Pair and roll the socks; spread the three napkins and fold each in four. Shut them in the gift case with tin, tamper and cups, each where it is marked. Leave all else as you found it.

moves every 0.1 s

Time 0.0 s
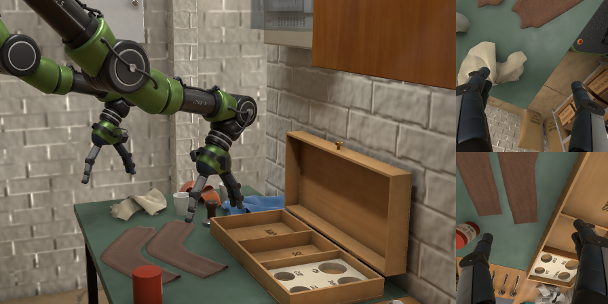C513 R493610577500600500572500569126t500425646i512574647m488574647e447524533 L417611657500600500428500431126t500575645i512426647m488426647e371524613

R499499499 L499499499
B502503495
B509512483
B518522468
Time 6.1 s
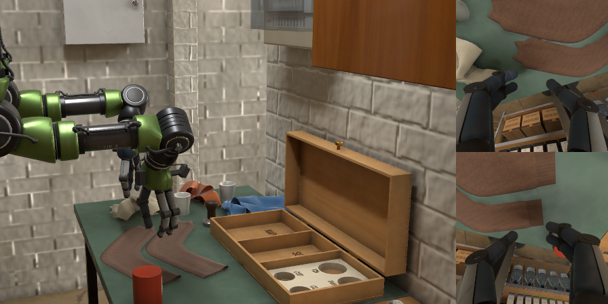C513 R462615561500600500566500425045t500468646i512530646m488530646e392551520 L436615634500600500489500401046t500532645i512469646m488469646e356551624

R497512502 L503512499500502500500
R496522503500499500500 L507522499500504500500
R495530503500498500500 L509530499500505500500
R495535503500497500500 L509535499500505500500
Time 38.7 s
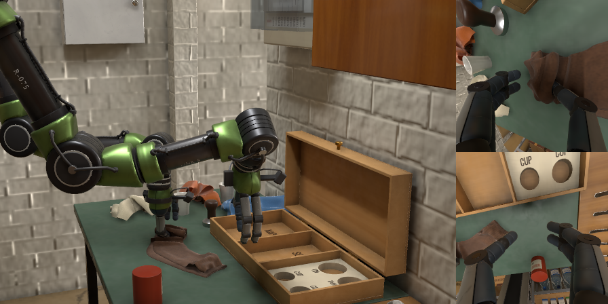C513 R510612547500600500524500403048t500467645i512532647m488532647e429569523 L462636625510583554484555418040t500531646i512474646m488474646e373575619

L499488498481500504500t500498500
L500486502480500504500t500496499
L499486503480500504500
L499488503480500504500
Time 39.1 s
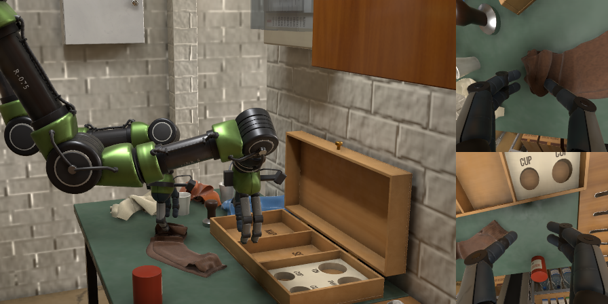C513 R510612547500600500524500403048t500467645i512532647m488532647e429569523 L462632624506594533482534408037t500528645i512474646m488474646e375574622

L499491503481500503500t500499500
L500493504481500503500
L501495507481500504500
L502496510480500504500
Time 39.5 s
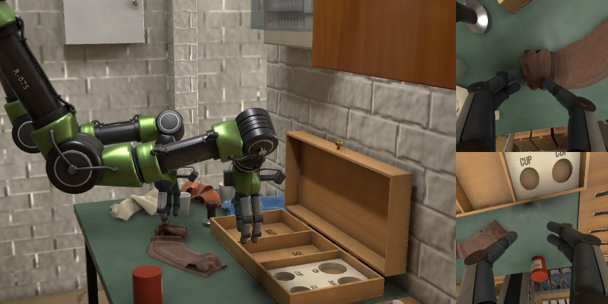C513 R510612547500600500524500403048t500467645i512532647m488532647e429569523 L462630625502599511481512403036t500527645i512474646m488474646e378573625

L501498513480500504500
L502498516480500504500
L501499516482500504500
L502499514486500503500
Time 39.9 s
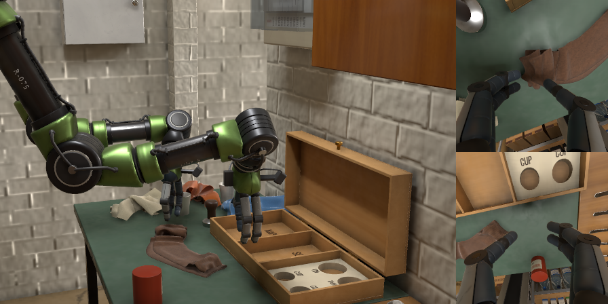C513 R510612547500600500524500403048t500467645i512532647m488532647e429569523 L463630630497599489481489403036t500527645i512474646m488474646e383571631

L501499510490500502500
hold
hold
hold
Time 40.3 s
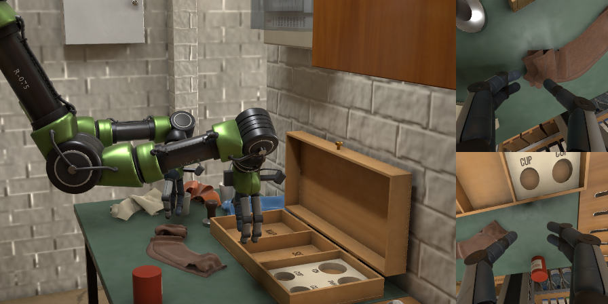C513 R510612547500600500524500403048t500467645i512532647m488532647e429569523 L463630631496598482481482404036t500527645i512474646m488474646e386570633

hold
L499500501497498500500
L498501502494496500500
L498504503489494501500
L498507503485493502500
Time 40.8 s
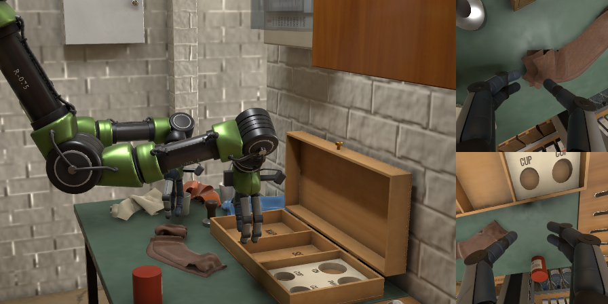C513 R510612547500600500524500403048t500467645i512532647m488532647e429569523 L463630632496597476484476404036t500527645i512474646m488474646e386570635

L498512503482492502500
L497516501482492502500
L497518499486494501500
L497518496492496501500
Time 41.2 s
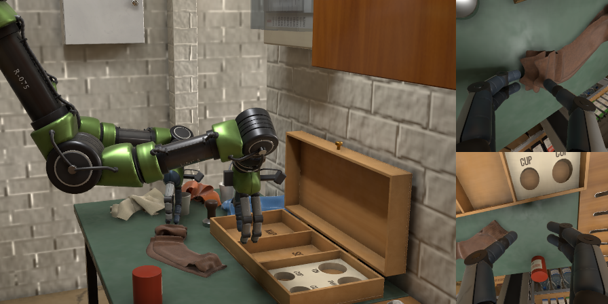C513 R510612547500600500524500403048t500467645i512532647m488532647e429569523 L463635632497590457493457410036t500527645i512474646m488474646e389568639

L498515495
L498511494499499500500
L499507496
L499503498
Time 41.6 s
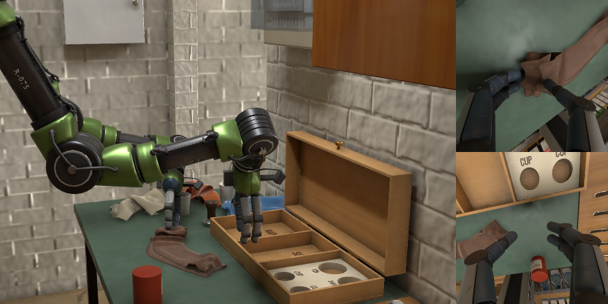C513 R510612547500600500524500403048t500467645i512532647m488532647e429569523 L462640630497589454495454411036t500527645i512474646m488474646e390567640

hold
hold
hold
L499501498t500495500i500505500m500503501
L498501496
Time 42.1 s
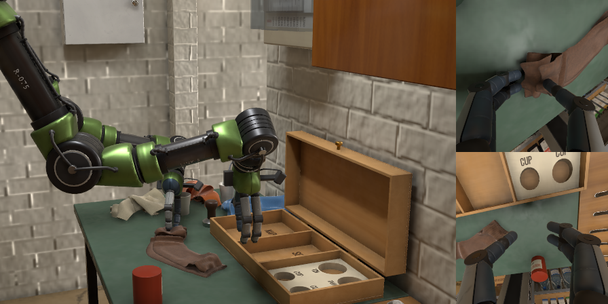C513 R510612547500600500524500403048t500467645i512532647m488532647e429569523 L462640630497589455495455411032t500525645i512476646m488477646e390567640

L498502494t500495500m500504501
L498502494t500495500i500505500m500504500
L499502495t500495500i500504500m500504500
L499502495t500495500i500504500m500504500
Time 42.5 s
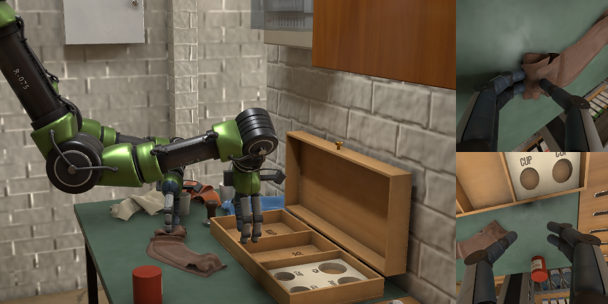C513 R510612547500600500524500403048t500467645i512532647m488532647e429569523 L462641628497589455495455411020t500519645i512481646m488483646e390567639

L499501495t500495500i500504500m500504500
L499501494t500495500i500504501m500504501
L499502494t500495500i500504501m500504501
L499502495t500495500i500504500m500504500
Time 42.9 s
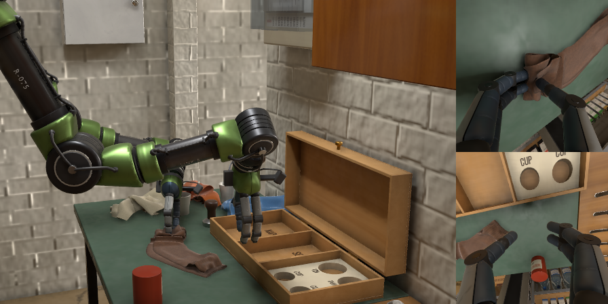C513 R510612547500600500524500403048t500467645i512532647m488532647e429569523 L462641626497589455495455411010t500514646i512486647m488487647e390567638

L498502496t500494500i500505500m500505500
Lt500494500i500505500m500505500
Lt500493499i500505500
Lt500498499i500506500m500505500
Li500506500m500506500
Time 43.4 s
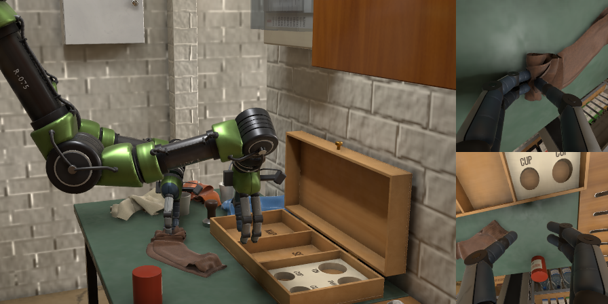C513 R510612547500600500524500403048t500467645i512532647m488532647e429569523 L462642626497589454495454411005t500512647i512490647m488491647e389568638

Li500507499m500507499
Li500508499m500507499
Li500506499m500505499
Lt500489496i500507497m500507497
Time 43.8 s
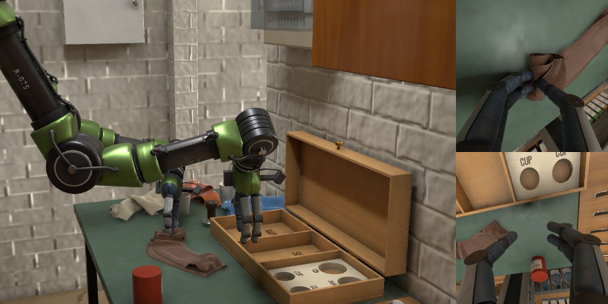C513 R510612547500600500524500403048t500467645i512532647m488532647e429569523 L462642626497589454495454411003t500515647i512494648m488495648e389568638

Lt500480491i500513493m500513493
L499498499501500500500t500473486i500519489m500519490
L499495498504499500500t500472485i500520489m500520489
L499492497508499500500
L499488494513498499500
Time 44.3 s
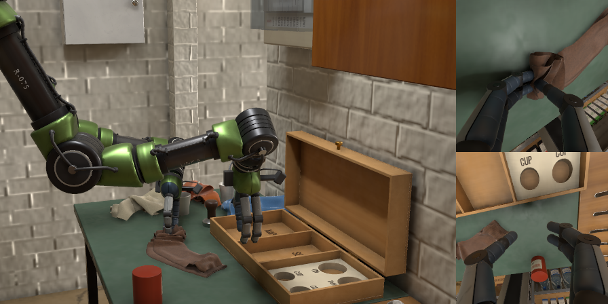C513 R510612547500600500524500403048t500467645i512532647m488532647e429569523 L462641625497591458496458409000t500512646i512495647m488496647e387569636

L499485492516497499500
L499485490518497499500
L500486490518496500500t500474486
L500488490518495500500
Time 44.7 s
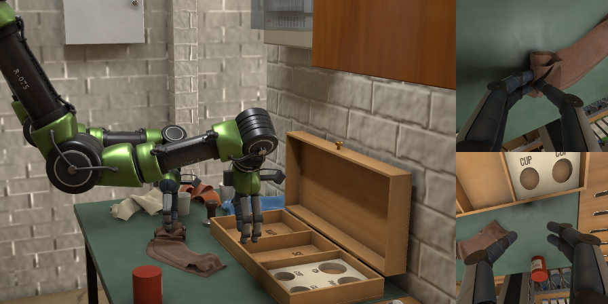C513 R510612547500600500524500403048t500467645i512532647m488532647e429569523 L462636623499597477499477403000t500512646i512495647m488496647e380572631

L501489489518494500500
L500491487518494501500
L501492486518494501500
L500493485518494501500
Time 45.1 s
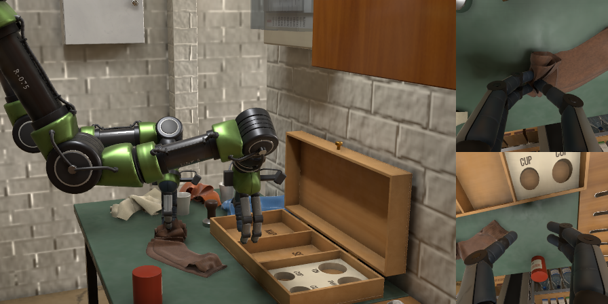C513 R510612547500600500524500403048t500467645i512532647m488532647e429569523 L463633619499600498506498400000t500511645i512495647m488496647e377574626

L500495486516494500500
L501496488513495500500
L501498491510497500500
hold
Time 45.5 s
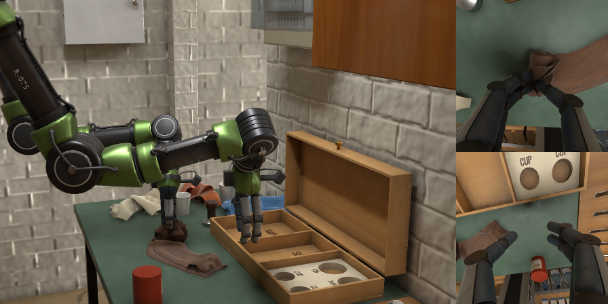C513 R510612547500600500524500403048t500467645i512532647m488532647e429569523 L463632615498599515512515402000t500511645i512495647m488496647e376574623

L499499498
hold
hold
L499499498502499500500
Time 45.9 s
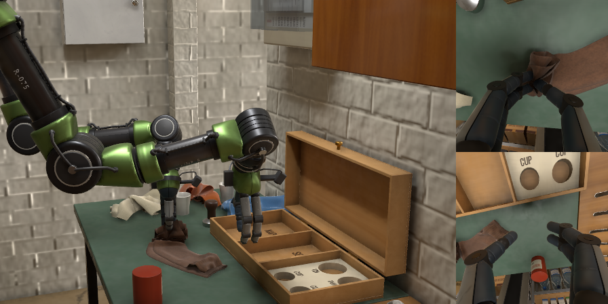C513 R510612547500600500524500403048t500467645i512532647m488532647e429569523 L463632615498599517512517402000t500511645i512495647m488496647e376574622

L500500495505497501500
L501500491509495502500
L502500487513493502500
L502500485515493503500
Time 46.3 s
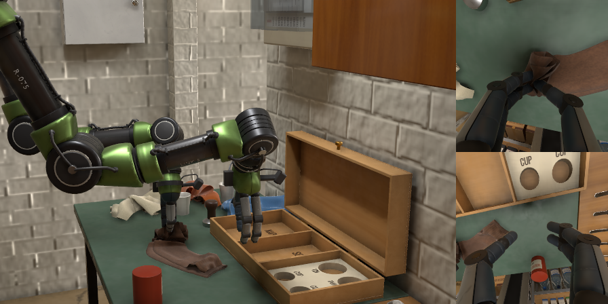C513 R510612547500600500524500403048t500467645i512532647m488532647e429569523 L464632612494596528517528406000t500511645i512495647m488496647e377574621

L502500485515492503500
L503500485515492503500
L503501485515492503500
L503503484515492503500
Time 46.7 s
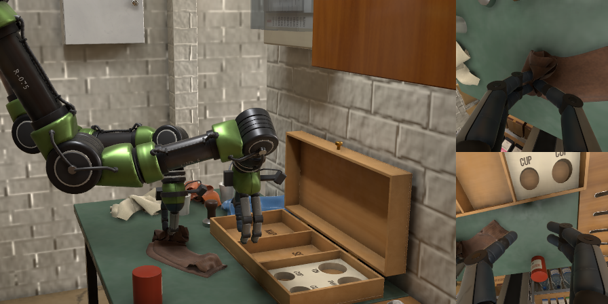C513 R510612547500600500524500403048t500467645i512532647m488532647e429569523 L465633607487589543524545414000t500510645i512495647m488495647e382572616

L504505484515493504500
L504507484515493505500
L504509485515493505500
L504509487512493504500
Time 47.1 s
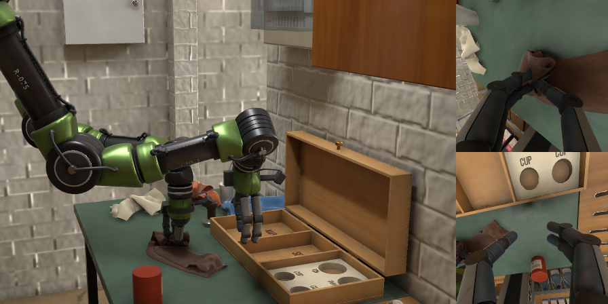C513 R510612547500600500524500403048t500467645i512532647m488532647e429569523 L466635602478579557528561426000t500510645i512495647m488495647e391567610

L503508489509495503500
L501504494505497501500
L499502497
L499500500501499500500
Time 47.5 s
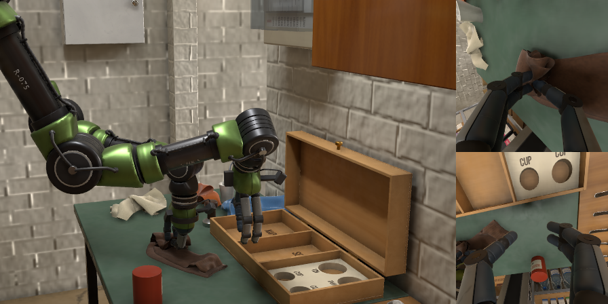C513 R511612547500600500524500403048t500467645i512532647m488532647e429569523 L467637600474575561529566431000t500510645i512495647m488495647e397564606

hold
L499499500500500500500
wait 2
Lt500478488i500519490m500518490
Lt500490494i500506495m500506495
Lt500509500i500488499m500487499
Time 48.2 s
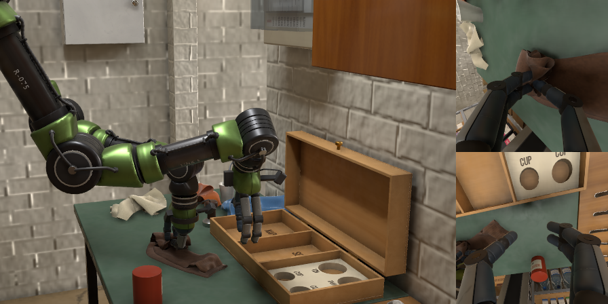C513 R510612547500600500524500403048t500467645i512532647m488532647e429569523 L467637600474575561529567431000t500510645i512494647m488495647e397563606

Lt500520501i500479499m500479500
Lt500522502i500478500m500477500
hold
Lt500506500i500493500m500492500
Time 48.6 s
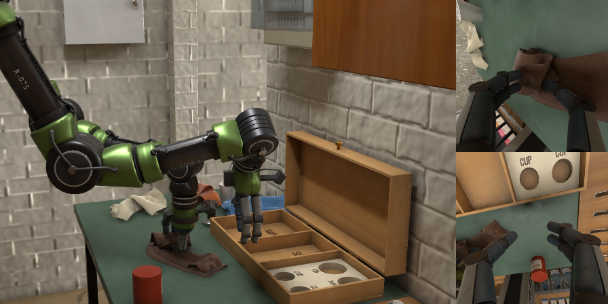C513 R510612547500600500524500403048t500467645i512532647m488532647e429569523 L467637600474575561529567431039t500530646i512473646m488473646e397563606

Lt500501500m500498500
hold
L499499501
L498499502
L498498502
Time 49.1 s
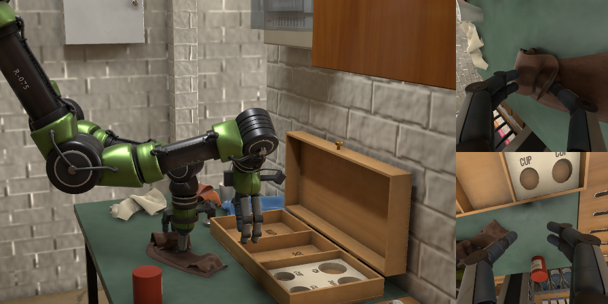C513 R510612547500600500524500403048t500467645i512532647m488532647e429569523 L467637600474575561529567431042t500530646i512471646m488471646e397563606

L498498503
L498497503
L498497503
L497496503
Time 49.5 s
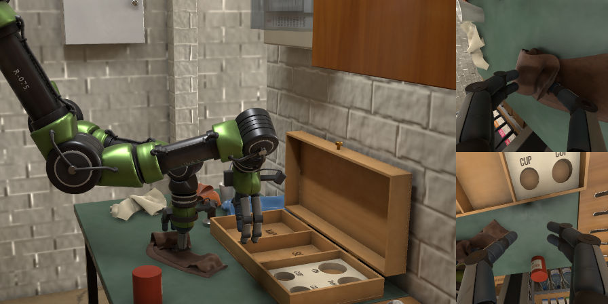C513 R510612547500600500524500403048t500467645i512532647m488532647e429569523 L467636601474575561529567431042t500530646i512471646m488471646e396564606

L498496502499500499500
L500496498497500498500
L502495494493500497500
L503494491488500495500
